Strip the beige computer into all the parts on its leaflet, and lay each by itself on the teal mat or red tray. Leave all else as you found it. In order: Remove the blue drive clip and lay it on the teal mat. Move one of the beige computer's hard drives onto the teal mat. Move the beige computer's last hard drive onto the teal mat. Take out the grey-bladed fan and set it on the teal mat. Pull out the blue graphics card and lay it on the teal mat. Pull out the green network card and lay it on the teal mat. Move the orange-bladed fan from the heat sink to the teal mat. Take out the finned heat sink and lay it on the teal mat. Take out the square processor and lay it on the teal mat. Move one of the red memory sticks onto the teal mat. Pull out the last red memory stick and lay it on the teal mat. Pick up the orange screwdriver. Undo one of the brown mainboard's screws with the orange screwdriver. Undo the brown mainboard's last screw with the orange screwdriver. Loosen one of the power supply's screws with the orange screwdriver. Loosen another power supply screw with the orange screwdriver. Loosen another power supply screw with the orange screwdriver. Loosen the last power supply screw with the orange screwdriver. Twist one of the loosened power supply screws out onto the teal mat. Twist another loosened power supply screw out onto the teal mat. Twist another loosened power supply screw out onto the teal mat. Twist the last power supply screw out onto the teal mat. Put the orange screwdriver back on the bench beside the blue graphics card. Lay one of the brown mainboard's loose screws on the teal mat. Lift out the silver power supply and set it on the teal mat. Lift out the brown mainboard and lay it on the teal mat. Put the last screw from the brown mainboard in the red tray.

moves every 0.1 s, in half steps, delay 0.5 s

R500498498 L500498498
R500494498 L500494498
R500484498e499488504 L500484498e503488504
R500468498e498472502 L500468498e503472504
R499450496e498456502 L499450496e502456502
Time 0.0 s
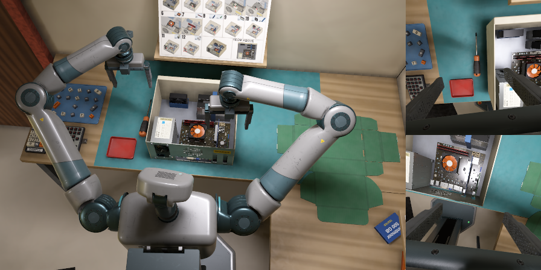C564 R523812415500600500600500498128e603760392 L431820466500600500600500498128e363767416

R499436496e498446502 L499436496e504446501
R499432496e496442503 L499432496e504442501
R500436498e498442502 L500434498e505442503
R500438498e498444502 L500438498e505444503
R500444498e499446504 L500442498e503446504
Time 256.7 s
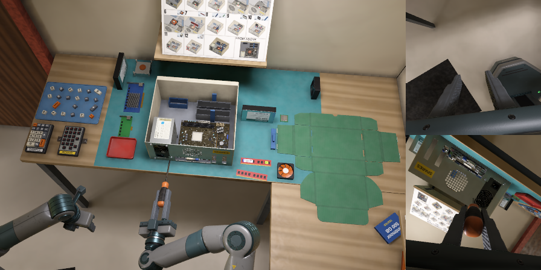C564 R463852368510511599406533507029e529804311 L389865335500600500597500477050e319823295

hold
R501496508503500524500e491490495
R502496516503502548500e489484493
R502496522505502568500e502500500
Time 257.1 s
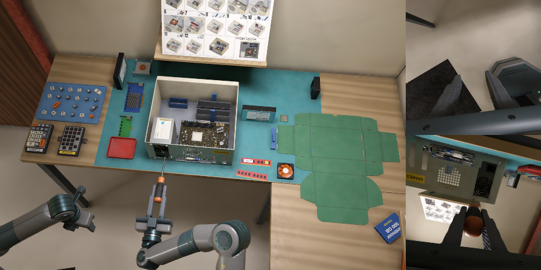C564 R460851371510500599401507510029e523803311 L389865335500600500597500477050e319822295

R505496524506500576500e523530512
R505498524509500580500e536554520
R507498523508500576500
R506498515508500555500
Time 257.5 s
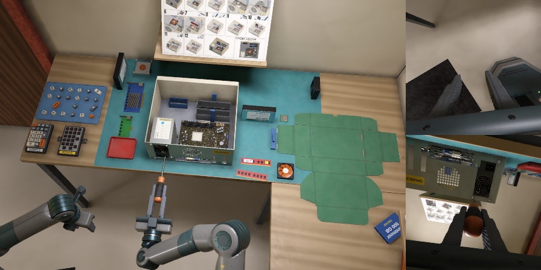C564 R460851372510500599401500510029e522803311 L389865335500600500597500477050e319822295

R503496508
hold
hold
hold
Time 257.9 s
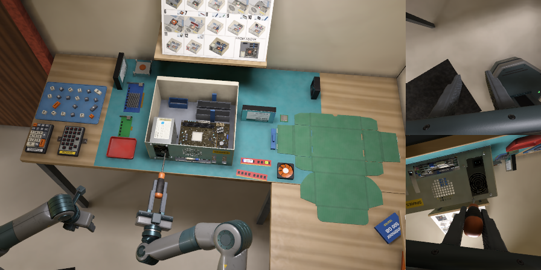C564 R460851376511501599409461510029e525805311 L389865335500600500597500477050e319822295

hold
hold
hold
R504496498
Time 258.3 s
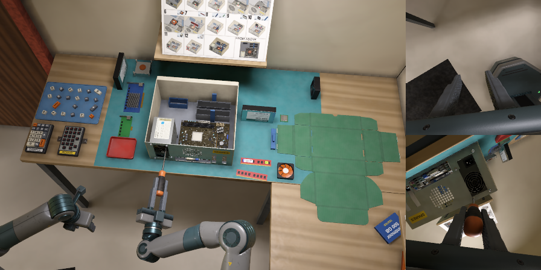C564 R460850378510500599418444509029e528811313 L389865335500600500597500477050e319822295

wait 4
R502498500
R502498502
R503498506
R503498506
R503498508
R503498508
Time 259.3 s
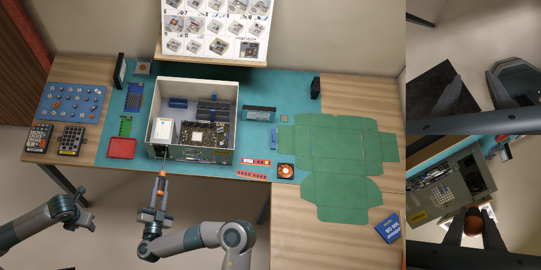C564 R460850378510500599418444509029e529811313 L389865335500600500597500477050e319823295

R503496508
R503498508
R502498498
hold
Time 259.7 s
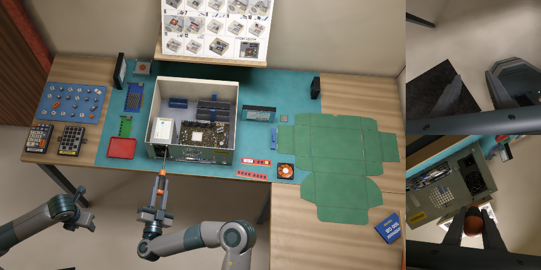C564 R460850379510500599418444509029e529811313 L389865335500600500597500477050e319823295

hold
hold
hold
hold
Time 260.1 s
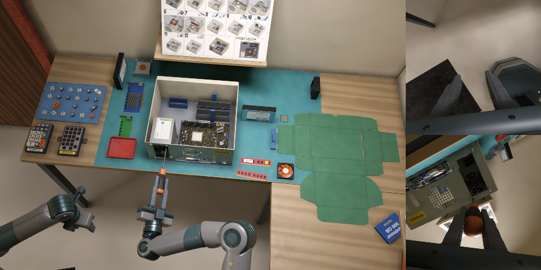C564 R460850379511500599417444509029e529812313 L389865335500600500597500477050e319823295

R504496502498500502500
R504496504
hold
R502498504497500492500
R502498504495500452500
R502500504490500405500e451420473
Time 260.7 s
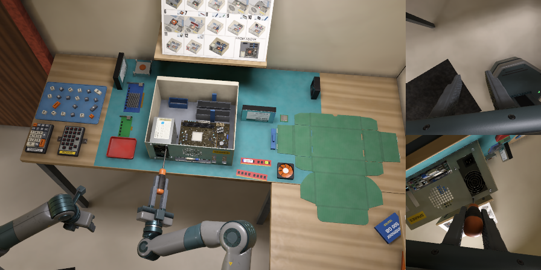C564 R460850379510500599417444509029e529812314 L389865335500600500597500477050e319823295

R502500504486500367500
R502500504484500349500e408382446
R504500504485498343500
R504498502485498341500e388394432
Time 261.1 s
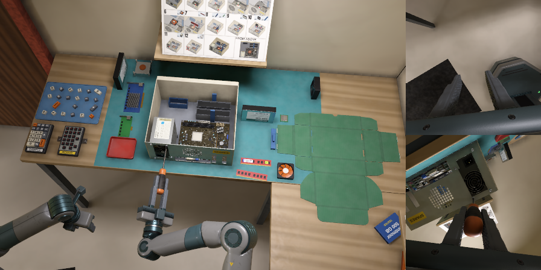C564 R460850379510501599417444509029e530812313 L389865335500600500597500477050e319823295

R504498502482498339500
R504498502484498339500e371418422
R504498502485498347500
R504498502486498355500e414460445
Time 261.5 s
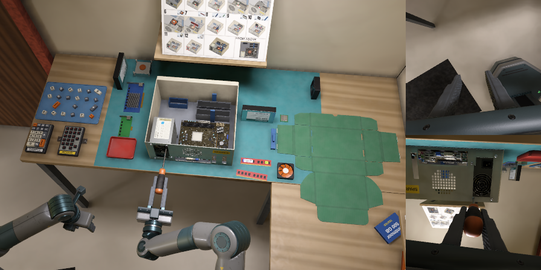C564 R460850380511501599401500511029e520798308 L389865335500600500597500477050e319822295

R504496502487498361500e452480469
R504496500487496365500e481492488
R502496500487496365500e491496495
R500496500487498367500e507502505
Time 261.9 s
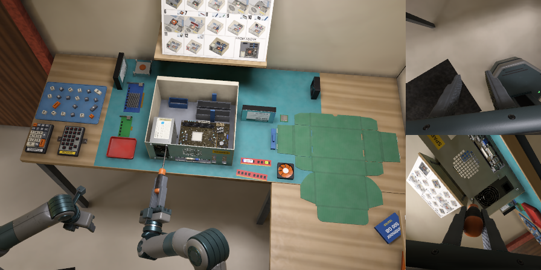C564 R461850380511501599437577507029e502782297 L389865335500600500597500477050e319822295

R500498500487498367500e509504507
R500498502485498367500e509502505
R500498502485498367500e504500502
R500498500485498365500e500498498
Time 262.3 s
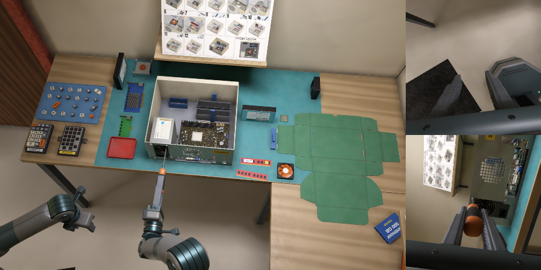C564 R461850380511500599509600499029e491777290 L389865335500600500597500477050e319823296

R500500500485498365500e498500498
R500500500485498365500e509502505
R500500500485498367500e511502507
R500500500485498367500e511502505
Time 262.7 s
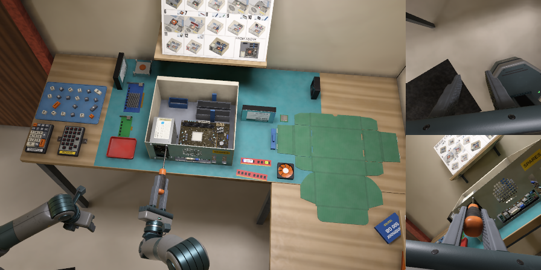C564 R461850380510500599573568493029e491777290 L389865335500600500597500477050e319822296

R500500500484498367500e504500502
R500500500484498367500e500498498
R500502500483498367500e498498498
R502502500486498367500e506502503
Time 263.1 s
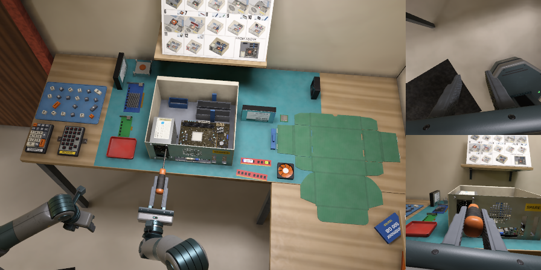C564 R461850380510500600600501490029e490776290 L389865335500600500597500477050e319823295

R502502500485498365500e507504505
R502502500485500365500e507504505
R502502500485500365500e500502502
R502500500487500385500e492500497
